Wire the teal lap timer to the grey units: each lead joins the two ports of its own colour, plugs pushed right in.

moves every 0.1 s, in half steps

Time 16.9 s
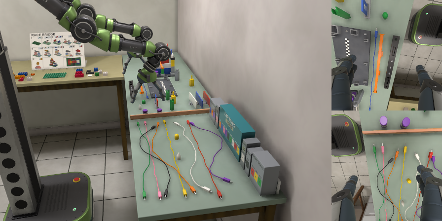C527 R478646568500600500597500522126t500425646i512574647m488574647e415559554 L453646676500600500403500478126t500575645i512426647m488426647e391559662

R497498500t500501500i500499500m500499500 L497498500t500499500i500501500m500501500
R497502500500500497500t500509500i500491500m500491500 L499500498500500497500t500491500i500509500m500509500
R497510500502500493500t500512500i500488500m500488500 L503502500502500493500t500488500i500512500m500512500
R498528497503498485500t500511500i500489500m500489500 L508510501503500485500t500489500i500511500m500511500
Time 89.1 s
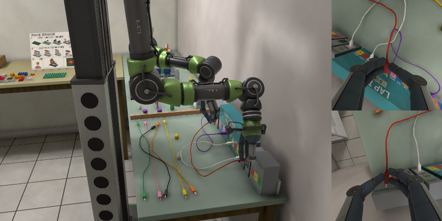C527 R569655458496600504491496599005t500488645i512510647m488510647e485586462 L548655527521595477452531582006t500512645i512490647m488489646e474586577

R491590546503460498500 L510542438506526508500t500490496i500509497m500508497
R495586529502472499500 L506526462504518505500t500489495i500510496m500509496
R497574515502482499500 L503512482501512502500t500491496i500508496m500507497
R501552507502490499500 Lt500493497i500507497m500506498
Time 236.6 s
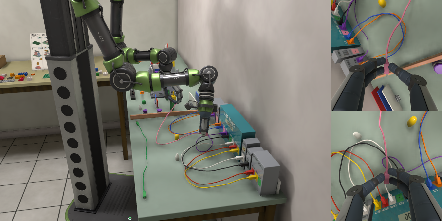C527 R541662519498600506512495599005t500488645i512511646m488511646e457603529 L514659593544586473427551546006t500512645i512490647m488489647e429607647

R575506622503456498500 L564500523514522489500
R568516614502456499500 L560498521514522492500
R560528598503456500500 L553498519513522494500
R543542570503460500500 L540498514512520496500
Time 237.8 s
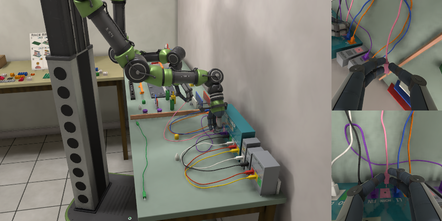C527 R555673541496600507472492596006t500488645i512511647m488511646e469597537 L526659597543586474442549565006t500512645i512490647m488489647e437608641

hold
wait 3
R498498497 L499498498
hold
hold
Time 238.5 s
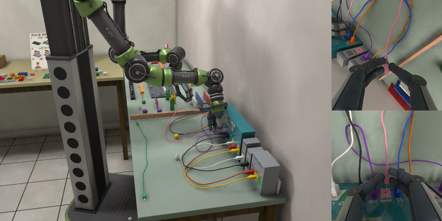C527 R555673541496600507473492596006t500488645i512511647m488511646e469597537 L527659597543586474442549565006t500512645i512490647m488489647e437608641

hold
L497500500
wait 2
R503498500
R508498501498498501500
R514496502
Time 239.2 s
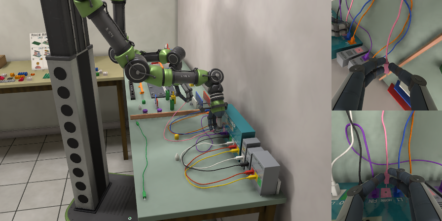C527 R555673541496600507472492596006t500488645i512511647m488511646e470597537 L526659597543586474442549565006t500512645i512490647m488489647e437608641

R518496501497496502500
R518496501
R517498502
R512500503
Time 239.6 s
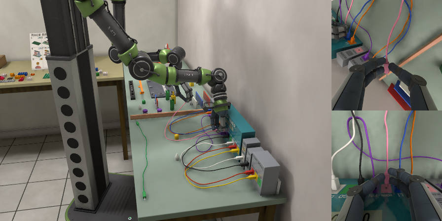C527 R558672541495600506471493595005t500489645i512511647m488511647e474595538 L526659597543586474442549565006t500512645i512490647m488489647e437608641

R511498501t500508497i500492497m500493497
R507500499t500509496i500491497m500492497 L499498498
Rt500510495i500490496
Rm500491496
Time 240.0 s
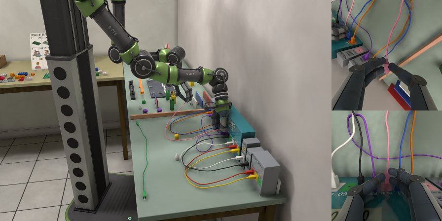C527 R559672541494600505471493595005t500489645i512511647m488511647e475593538 L526659597543586474442549565006t500512645i512490647m488489647e437608641

Rt500510496
hold
hold
R506498501t500514494i500487494m500488495
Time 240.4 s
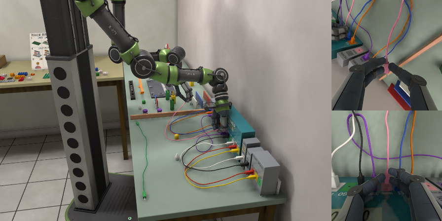C527 R559672541494600505471493595005t500489644i512511647m488511646e476593538 L526659597543586474442549565006t500512645i512490647m488489647e437608641

R511498501t500515493i500486494m500487495
R518496503
R524496504
R527496504
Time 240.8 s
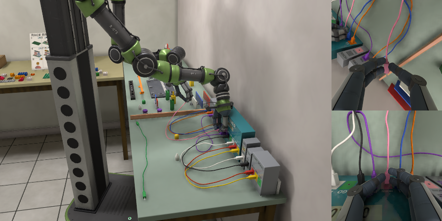C527 R561672541494600505471493595004t500490644i512511647m488511646e478592539 L526659597543586474442549565006t500512645i512490647m488489647e437608641

R529494505
R532494505
R529494505
hold
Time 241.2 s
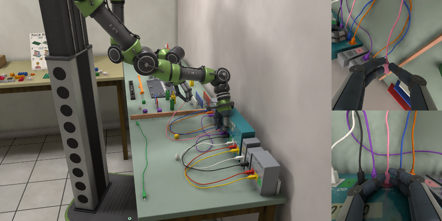C527 R562672541495600505470493595004t500490644i512512647m488511647e479591539 L526659597543586474442549565006t500512645i512490647m488489647e437608641

R527494504
R522494502
R517494502
R508496501
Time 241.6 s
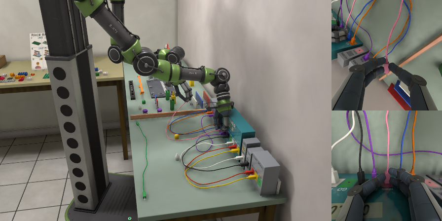C527 R562672541496600505470494595004t500490644i512512647m488511647e479591539 L526659597543586474442549565006t500512645i512490647m488489647e437608641

R500496500
R496498501
R493498501
R493498501
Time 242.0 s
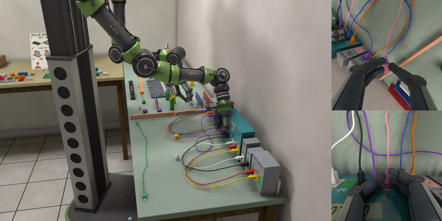C527 R562672541495600506470493595004t500490644i512511647m488511647e477592539 L527659597543586474442549565006t500512645i512490647m488489647e437608641

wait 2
Rt500513494i500487495m500488495
Rt500514493i500486494m500487494
hold
R494496499t500513494i500488495m500488495 L500500497501504502500
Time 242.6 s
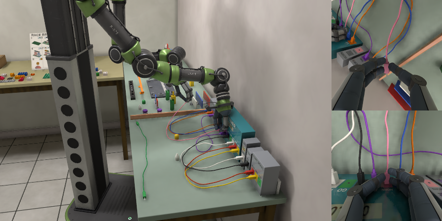C527 R562672541495600506471493595004t500489644i512511647m488511646e477593539 L527659597543586474442549565006t500512645i512490647m488489647e437608641

R494492499t500506497i500495497m500495497 L505500491503506500500
R493480498500502500500t500497500i500502499m500502499 L514502479506512501500
R493464495t500495501i500505500m500505500 L525504464508520501500
R490454478502512499500t500494502i500506501 L537506450511530501500
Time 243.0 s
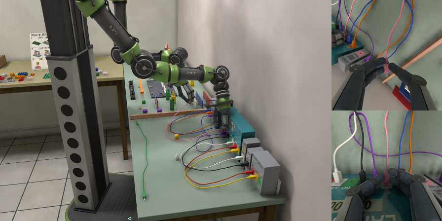C527 R561669541495600506472493596010t500486645i512513646m488514646e476593538 L529660593540588473447546571006t500512645i512490647m488489647e440609640

R482458448506526498500t500496501i500504501 L548508438512538503500
R473468424509540498500 L555508431517542505500
R468476408510546497500 L557510427518542506500
R465478405510548497500 L557508427521542507500
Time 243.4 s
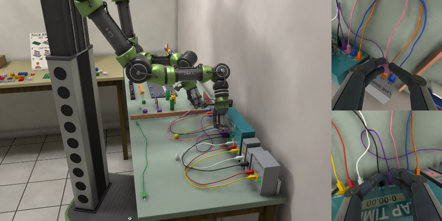C527 R557664529499599511492489599015t500483645i512515647m488516646e471596534 L538662582531591473464538585006t500512645i512490647m488489647e453608631

R465478405510548497500 L553508429522540511500
R463478406510550497500 L550510434523538512500i500507497m500508497
R463480406510550497500 L545514441524536517500m500507497
R463482406509550498500 L538520452525532521500
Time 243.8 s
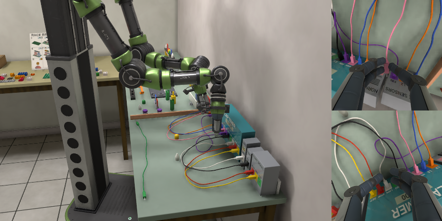C527 R553661516504599516516483597015t500483645i512515647m488516646e467599527 L546664573520596479480526594006t500512645i512490647m488489647e468604619

R465480408509548498500 L530524463526528526500
R468480415509544498500 L520528477524522527500t500491496i500508497m500508497
R473484427509538498500 L510530487520518522500t500489495i500509496m500509496
R478488443506530498500 L505528493515512516500m500510496
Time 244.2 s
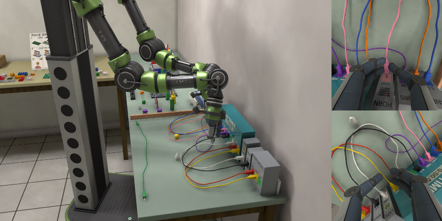C527 R548658501510598520541478589015t500483645i512515647m488516646e464600521 L550669568504599490491510599005t500512645i512490646m488489647e482597608

R484490461504522499500 L500522497510510510500t500493497i500507497m500507497
R490492478 L500514500
L498508501
L498504504
